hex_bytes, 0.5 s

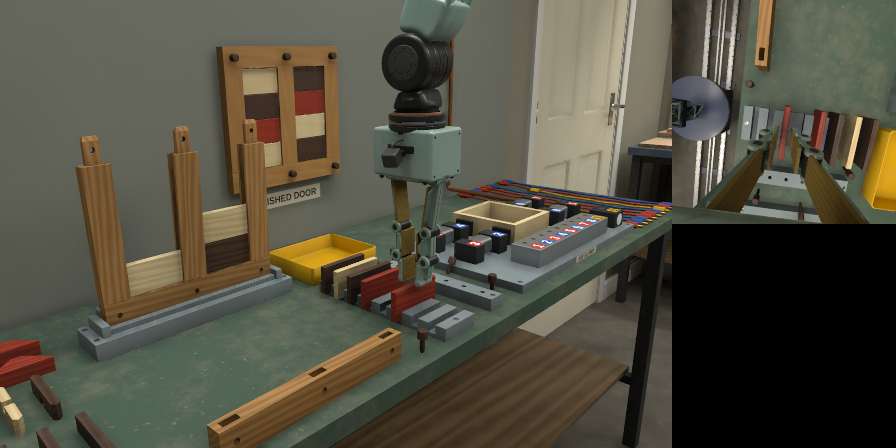R 125 341 894, 0 100 0, -69 0 72, 23. Base. Camera 412, -1 28 96, 100 3 0

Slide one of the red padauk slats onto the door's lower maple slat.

8057FE89D800800800DEC800800800
